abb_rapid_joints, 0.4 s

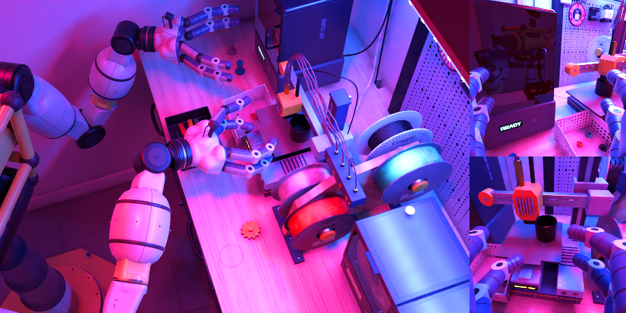R joints 79 -4 -77 93 -161 64 -27, 768 377 215, 74 59 -32, 62 -78 0, 138, tips 29 -117 235, 29 47 235, -29 60 235, -29 -60 235. L joints 3 17 46 141 46 -64 80, 611 686 247, 99 11 3, 11 -99 0, 202, tips 29 117 235, 29 -117 235, -29 -117 235, -29 117 235. Torso joints 588. Camera 933 -525 1622, -13 50 -86, 98 22 -3
T_ROB_R: MoveAbsJ [78.8,-4.4,-76.8,92.7,-161.4,64.4,-27.0], vmax, fine, tool0;
T_ROB_R: g_MoveTo 138.3;
T_ROB_R: Set_thumb [29.5,-116.8,234.5];
T_ROB_R: Set_index [29.5,47.1,234.9];
T_ROB_R: Set_middle [-29.5,59.8,234.8];
T_ROB_R: Set_ring [-29.5,-60.1,234.8];
T_ROB_L: MoveAbsJ [3.2,17.2,45.6,141.3,45.8,-64.3,80.3], vmax, fine, tool0;
T_ROB_L: g_MoveTo 201.7;
T_ROB_L: Set_thumb [29.5,116.8,234.5];
T_ROB_L: Set_index [29.5,-116.8,234.5];
T_ROB_L: Set_middle [-29.5,-116.8,234.5];
T_ROB_L: Set_ring [-29.5,116.8,234.5];
Set_torso [587.7];

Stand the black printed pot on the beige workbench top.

T_ROB_R: MoveAbsJ [86.3,-2.7,-88.0,90.8,-163.5,55.0,-13.9], vmax, fine, tool0;
T_ROB_R: g_MoveTo 138.4;
T_ROB_R: Set_thumb [29.5,-116.6,234.7];
T_ROB_R: Set_index [29.5,46.8,234.8];
T_ROB_R: Set_middle [-29.5,59.5,234.7];
T_ROB_R: Set_ring [-29.5,-60.5,234.6];
T_ROB_L: MoveAbsJ [3.5,17.6,45.7,141.3,46.0,-64.7,80.5], vmax, fine, tool0;
T_ROB_L: Set_index [29.5,-116.9,234.5];
T_ROB_L: Set_middle [-29.5,-116.9,234.5];
T_ROB_L: Set_ring [-29.5,116.9,234.5];
Set_torso [583.9];
